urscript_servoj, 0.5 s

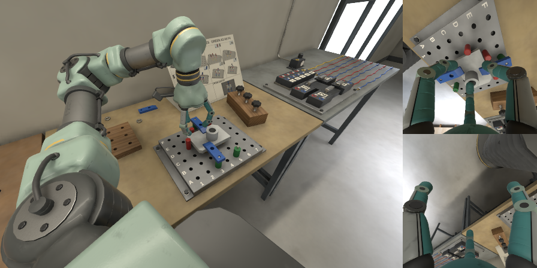R joints 120 36 -82 101 -114 141 107, 416 -173 284, 0 0 -100, 0 100 0, 142, tips 0 -82 147, 71 41 147, -71 41 147. L joints 99 70 -75 125 -124 131 87, 372 337 136, 5 -2 -100, 21 98 -1, 53, tips 0 34 146, 30 -17 147, -30 -17 147. Torso joints 248. Base. Head 41 43. Camera 87 55 469, 55 48 -68, 66 -75 0
servoj([2.1011, 0.6362, -1.4287, 1.7598, -1.9976, 2.4653, 1.8613]) # right
rq_move(0) # right
set_thumb([0.000, -0.082, 0.147]) # right
set_index([0.071, 0.041, 0.147]) # right
set_middle([-0.071, 0.041, 0.147]) # right
servoj([1.7261, 1.2157, -1.3141, 2.1748, -2.1604, 2.2950, 1.5164]) # left
rq_move(160) # left
set_thumb([0.000, 0.034, 0.146]) # left
set_index([0.030, -0.017, 0.147]) # left
set_middle([-0.030, -0.017, 0.147]) # left
set_torso([0.248])
set_base([0.000, 0.000, 0.0000])
set_head([0.7165, 0.7505])

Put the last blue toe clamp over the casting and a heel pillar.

servoj([2.1010, 0.6355, -1.4301, 1.7581, -1.9981, 2.4651, 1.8599]) # right
servoj([1.8198, 1.4048, -1.5398, 1.8789, -2.2599, 2.2402, 0.2146]) # left
rq_move(161) # left
set_base([0.000, 0.000, 0.0001])
